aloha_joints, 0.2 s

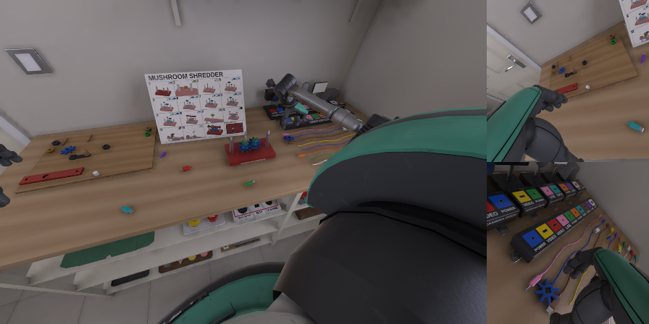R joints 36 64 -28 76 -148 95 -88, 450 -612 97, 0 3 -100, -10 -99 -3, 61, tips 15 8 124, 24 84 125, 6 85 125, -10 40 66, -21 39 59. L joints 53 41 -30 118 44 -104 42, 486 189 279, 0 0 -100, -100 0 0, 96, tips 15 12 123, 21 -106 124, 4 -106 125, -13 -107 122, -28 -104 102. Torso joints 352. Base. Head -37 46. Camera 79 -49 529, 53 -42 -74, -60 -80 2
[0.929, 0.723, -0.526, 2.061, 0.776, -1.820, 0.727, 1.00, 0.015, 0.012, 0.123, 0.021, -0.106, 0.124, 0.004, -0.106, 0.125, -0.013, -0.107, 0.122, -0.028, -0.104, 0.102, 0.620, 1.124, -0.497, 1.325, -2.579, 1.651, -1.532, 0.64, 0.015, 0.008, 0.124, 0.024, 0.084, 0.125, 0.006, 0.085, 0.125, -0.010, 0.040, 0.066, -0.021, 0.039, 0.059, 0.352, 0.000, 0.000, 0.000, -0.647, 0.802]

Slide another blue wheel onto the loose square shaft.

[0.929, 0.724, -0.526, 2.061, 0.777, -1.820, 0.726, 1.00, 0.015, 0.012, 0.123, 0.021, -0.106, 0.124, 0.004, -0.106, 0.125, -0.013, -0.107, 0.122, -0.028, -0.104, 0.102, 0.715, 1.081, -0.621, 1.179, -2.581, 1.630, -1.445, 0.63, 0.015, 0.009, 0.124, 0.024, 0.085, 0.125, 0.006, 0.085, 0.125, -0.010, 0.040, 0.065, -0.021, 0.039, 0.059, 0.352, 0.000, 0.000, 0.000, -0.649, 0.800]
